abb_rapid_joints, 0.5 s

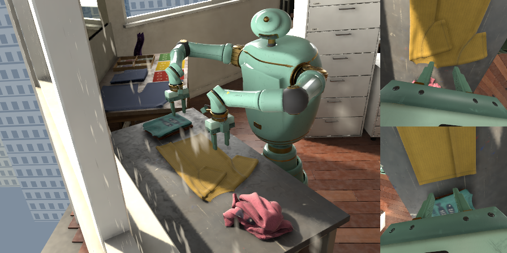R joints 110 51 -104 111 125 -99 0, 464 -231 974, 1 1 -100, 100 0 1, 46. L joints 110 37 -103 108 126 -98 9, 465 154 973, 0 1 -100, -100 1 0, 47. Torso joints 300. Base. Camera 1072 1137 1676, -39 -80 -47, -88 47 -8
T_ROB_R: MoveAbsJ [110.1,50.5,-103.6,111.1,125.1,-98.7,-0.4], vmax, fine, tool0;
T_ROB_R: g_MoveTo 46.2;
T_ROB_L: MoveAbsJ [109.7,37.4,-103.2,108.1,126.1,-98.0,8.7], vmax, fine, tool0;
T_ROB_L: g_MoveTo 46.6;
Set_torso [300.4];
Set_base [0.0,0.0,0.0];

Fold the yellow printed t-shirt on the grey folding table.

T_ROB_R: MoveAbsJ [112.8,55.9,-106.3,124.5,124.2,-97.8,6.9], vmax, fine, tool0;
T_ROB_L: MoveAbsJ [111.7,36.5,-104.4,120.0,124.7,-95.4,20.1], vmax, fine, tool0;
Set_torso [301.6];
Set_base [0.2,0.0,0.0];
